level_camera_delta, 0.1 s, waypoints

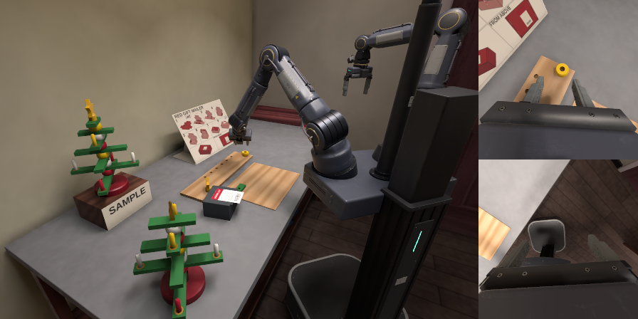R 571 280 1267, 0 100 0, 96 0 28, 110. L 7 534 1246, 8 74 66, 99 0 -12, 53. Base. Camera 656, -1 45 89, 100 1 0

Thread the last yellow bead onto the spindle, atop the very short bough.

R500500499 L520526559502517500500 B500500500
